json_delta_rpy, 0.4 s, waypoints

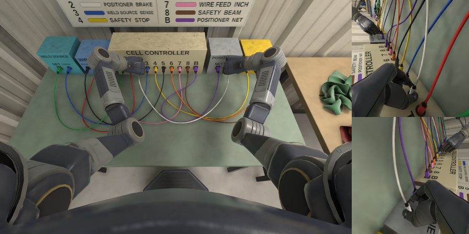R 655 -271 55, 68 -9 -73, -5 98 -17, 4, tips 17 34 124, 16 61 127, 7 45 63, -10 43 56, -22 42 51. L 654 190 56, 68 9 -72, 5 98 17, 3, tips 17 -35 124, 16 -62 127, 6 -45 63, -10 -43 56, -22 -42 51. Base. Head 0 63. Camera 97 0 620, 45 0 -89, 0 -100 0

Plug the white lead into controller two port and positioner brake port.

{"right": {"position": {"x": -45.4, "y": -1.6, "z": 41.1}, "rotation": {"roll": 0.0, "pitch": -0.1, "yaw": -0.1}, "grip": 0.15, "thumb": {"thumb_x": -1.0, "thumb_y": -7.0, "thumb_z": -0.1}, "index": {"index_x": -0.7, "index_y": 7.3, "index_z": -1.1}, "middle": {"middle_x": 0.0, "middle_y": -0.5, "middle_z": 4.2}, "ring": {"ring_x": 0.0, "ring_y": -2.1, "ring_z": 4.2}, "little": {"little_x": 1.0, "little_y": -1.6, "little_z": 4.6}}, "left": {"position": {"x": -45.0, "y": -0.7, "z": 41.4}, "rotation": {"roll": 0.0, "pitch": -0.1, "yaw": 0.1}, "grip": 0.13, "thumb": {"thumb_x": -1.1, "thumb_y": 8.1, "thumb_z": 0.0}, "index": {"index_x": -1.1, "index_y": -5.1, "index_z": -1.2}, "middle": {"middle_x": 0.0, "middle_y": 2.0, "middle_z": 5.7}, "ring": {"ring_x": 0.0, "ring_y": 0.7, "ring_z": 4.2}, "little": {"little_x": 0.0, "little_y": 0.6, "little_z": 3.6}}, "base": {"forward": -0.4, "left": -0.5, "turn_left": 0.0}}
